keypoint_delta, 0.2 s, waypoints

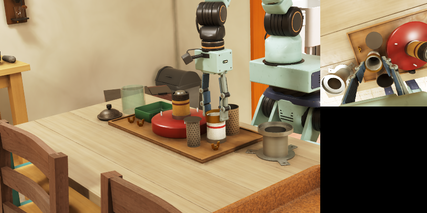R 130 449 1408, 0 100 -1, -60 1 80, 59. Base. Camera 547, -2 29 96, 100 7 0

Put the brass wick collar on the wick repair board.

R499524500495500509506500494 B500500500
